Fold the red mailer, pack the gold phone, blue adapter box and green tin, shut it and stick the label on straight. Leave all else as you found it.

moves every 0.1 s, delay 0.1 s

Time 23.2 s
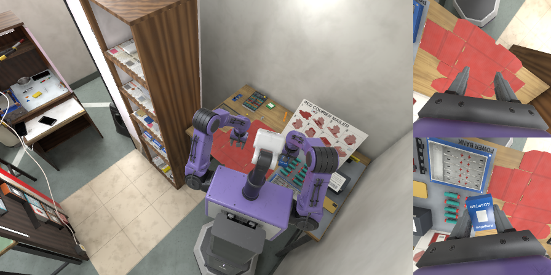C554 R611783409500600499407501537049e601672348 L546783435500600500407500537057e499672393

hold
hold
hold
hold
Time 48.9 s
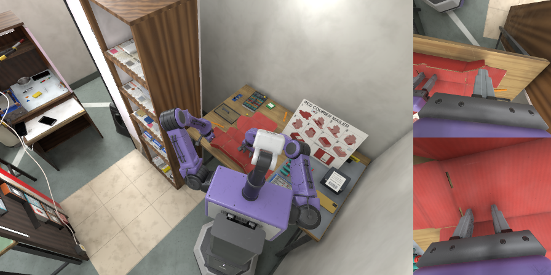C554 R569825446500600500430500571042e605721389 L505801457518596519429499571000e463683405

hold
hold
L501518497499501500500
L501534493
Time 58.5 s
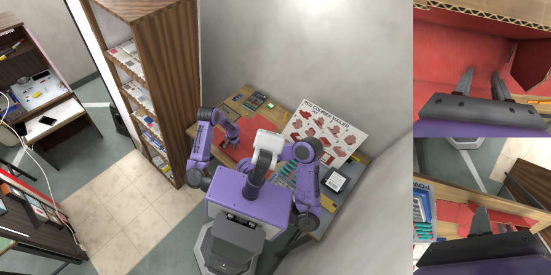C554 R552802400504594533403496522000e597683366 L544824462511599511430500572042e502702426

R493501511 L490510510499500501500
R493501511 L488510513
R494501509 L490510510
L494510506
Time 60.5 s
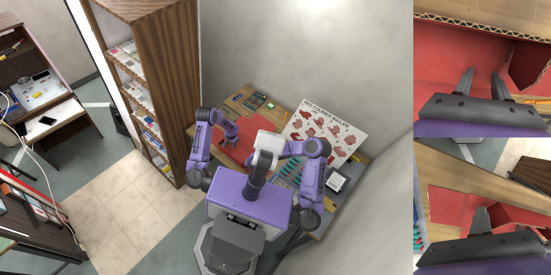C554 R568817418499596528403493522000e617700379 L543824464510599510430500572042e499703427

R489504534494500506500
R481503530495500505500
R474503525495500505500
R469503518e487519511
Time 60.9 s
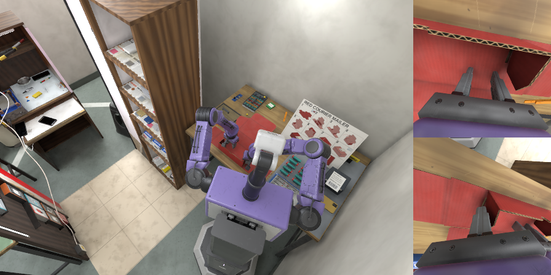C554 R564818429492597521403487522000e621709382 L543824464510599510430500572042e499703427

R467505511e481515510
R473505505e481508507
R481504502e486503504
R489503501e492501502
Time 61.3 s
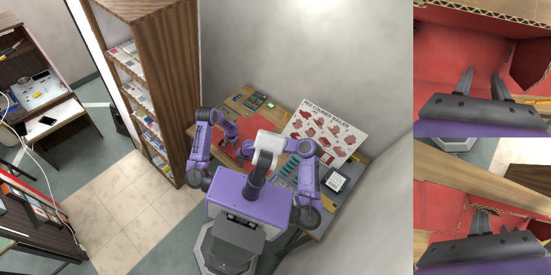C554 R553820432490598519404486523000e615715386 L543824464510599510430500572042e500703427

R495502501
R513499501
R532496500
R543496490502501498500e527482487
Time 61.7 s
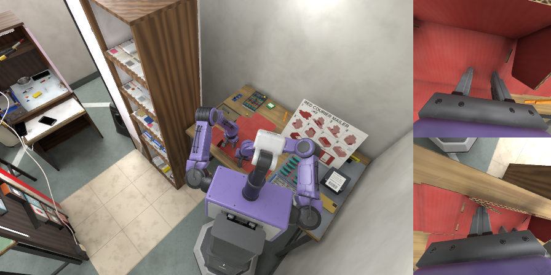C554 R556819431490598520404486523000e617713385 L543824464510599510430500572042e500703427

R541497479504501496500e518474484
R533498472506503495500e504468483
R527497474508506496500e497467483
R531497488509514502500
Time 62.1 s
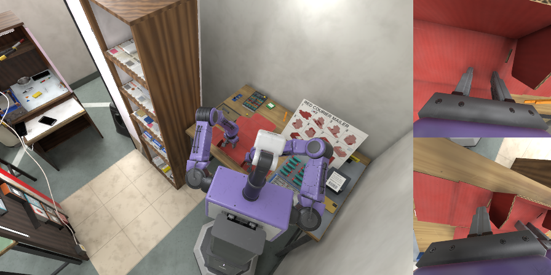C554 R568818423494596526404488524000e621706381 L543824464510599510430500572042e499703427

R538496504509521508500e523488485
R545496515509525512500e544503484
R546497519509525513500
R545499523508521510500
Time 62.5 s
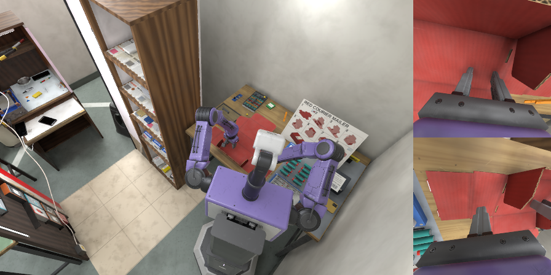C554 R582816423494592539414475545000e628700375 L543824464510599510430500572042e500703427

R543501528506516507500
R539504533503509504500
R537507537
R531509538
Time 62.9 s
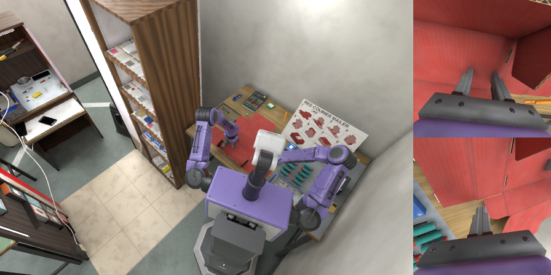C554 R598816433493588546427464558000e642705370 L543824464510599510430500572042e500703427

R522510537
R507509529
R494507521
R491505511
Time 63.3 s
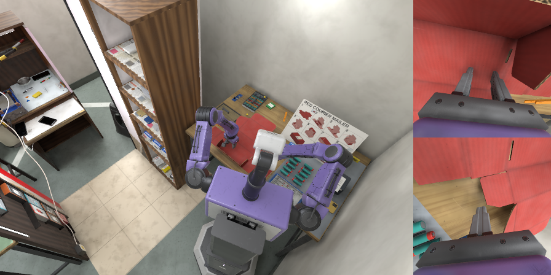C554 R604819444493588546427464558000e639708374 L543824464510599509430500572042e500703427

R494502506
hold
hold
hold
R494498492500500499500
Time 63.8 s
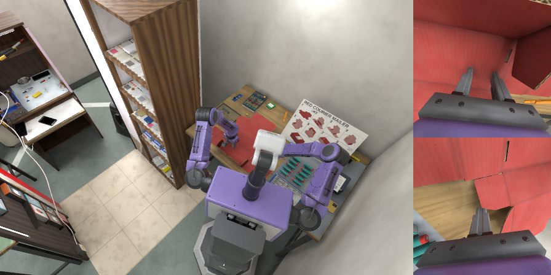C554 R603820445493588546427464558000e638708375 L543824464510599510430500572042e500703427

R487494483501501499500
R479491479500501499500
R471492480
R466493486496500498500
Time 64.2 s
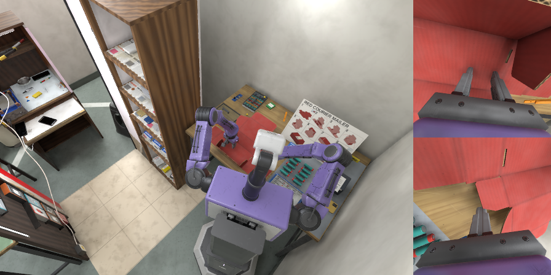C554 R600817441495588548427464558000e639706373 L542824464510599509431500572042e499703427

R462496492495501497500
R462498503495501496500
R464497509495502496500
R468499515495502496500
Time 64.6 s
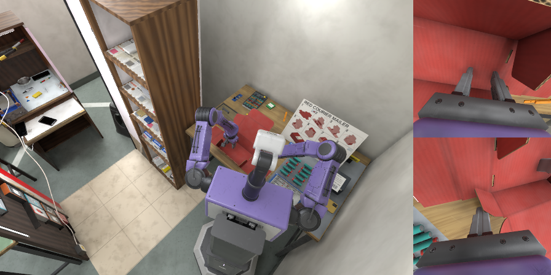C554 R586813437499590544426470561000e627701377 L542824464510599509431500572042e499703427

R471503521495502495500
R474507527495502495500e475519517
R479510529495502496500
R486516530
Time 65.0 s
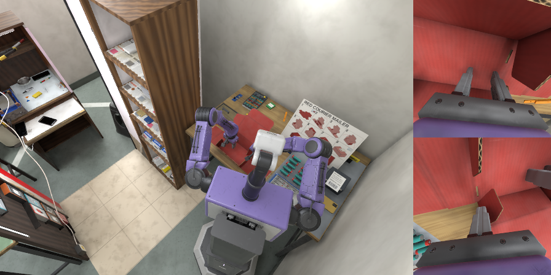C554 R577814442505592539427477564000e618704381 L542824464510599510431500572042e499703427

R493520529
R498519522
R500513515
R501508509
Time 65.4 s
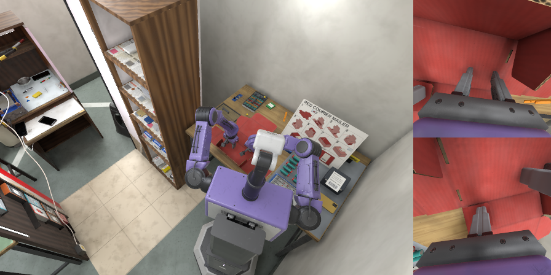C554 R573820452507593536427480565000e613715387 L542824464510599509431500572042e499703427

R501504504
R501492492
R503480478e509472488
R512477467502499502500e518463481
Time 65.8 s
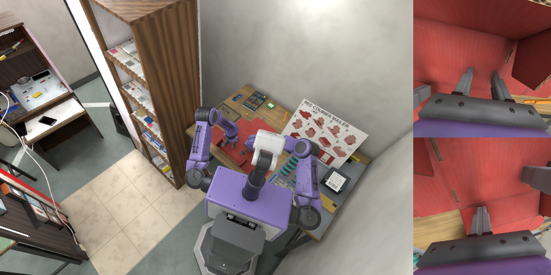C554 R573820452507593536427480565000e613715386 L542824464510599509431500572042e499703427

R522483465504498504500e525465478
R531490470505497505500e531472477
R531491476504497506500
R518477480
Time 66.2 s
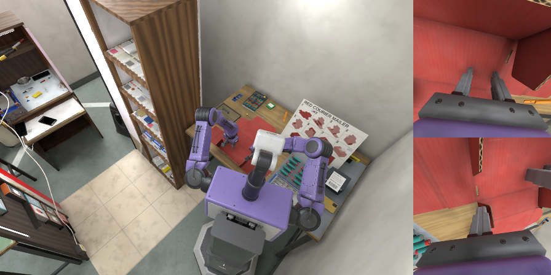C554 R582812439502591542426473562000e624700377 L542824464510599510431500572042e499703427

R503461484500498502510
R494460494498490500508 L498510503
R493470505495480499503e526500485 L497510504
R497482515493472498500e537521495 L496510505
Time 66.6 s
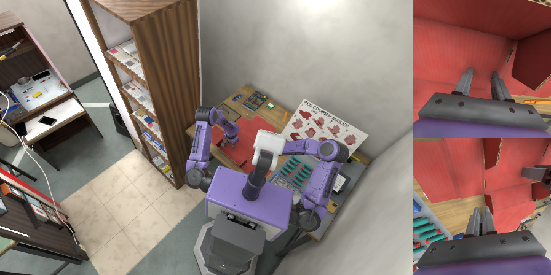C554 R584801433497590543424470558006e628693369 L542824464510599510431500572042e499703427

R499488520492467498508e539535502 L495510506
R499492522491465498500 L494510507
R498494520491463499518 L493510508
R496497516491463499500 L494510507
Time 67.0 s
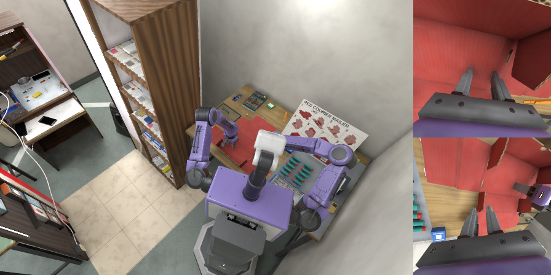C554 R583795438485594531407476528022e641702369 L542824465510599509431500572042e498703427

R495501511492463499518e505534514
R493504508492463498500e497531516 L497510504
R493505506492464498518e491528518 L497510503
R494505506492464498500
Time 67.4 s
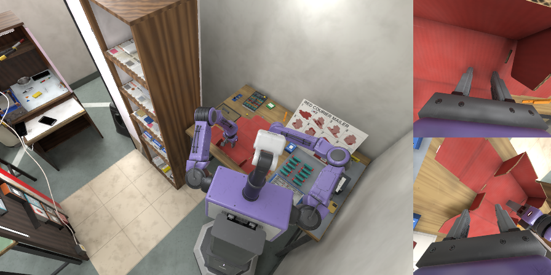C554 R582794442476596512403478486057e644715374 L541824465510599509431500572042e498703427

R495505506492464498519
R496505506492465498500
R496504506492468499500 L498510502
R497503505494478499500
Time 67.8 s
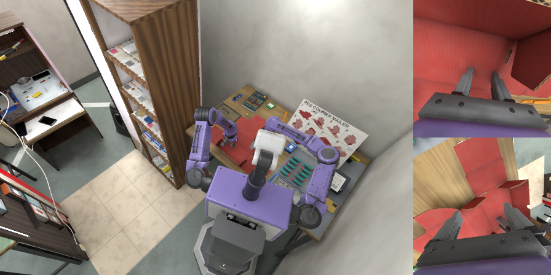C554 R580795443479597489422476443094e635724382 L541824465510599509431500572042e498703427

R498502504497488499500
hold
R500501503500499500500
hold
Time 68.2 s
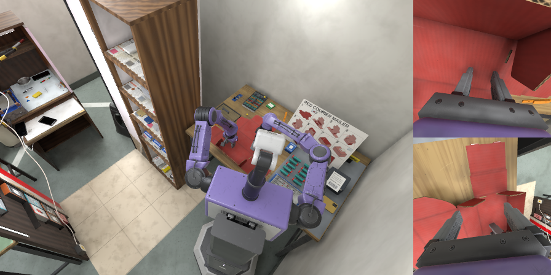C554 R579796444481597482431474432094e632725384 L541824465510599510431500572042e499703427

hold
R500516503500502500500e502511501
R500529503500503500500
R499533502500503500500
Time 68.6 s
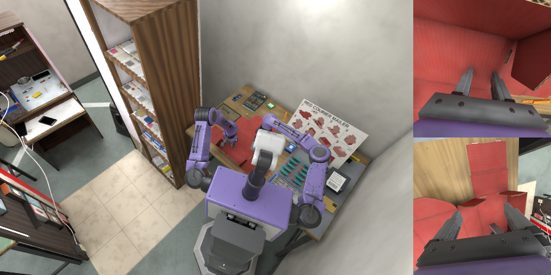C554 R579798444481597483431474433094e632726384 L541824465510599510431500572042e499703427

R497526500
R493513496
R489503492
R487496490500500499500
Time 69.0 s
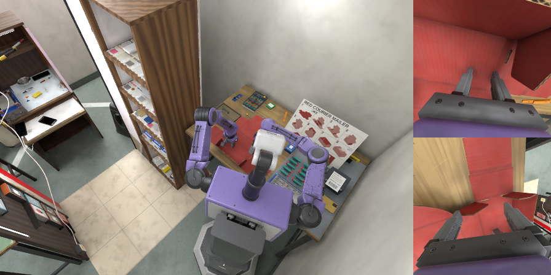C554 R577806442481597484429475434094e632730384 L541824465510599510431500572042e498703427

R485496489500500499500
R485499489501500498500
R485501489502500498500e500493499
R485504489503500496500e499494499
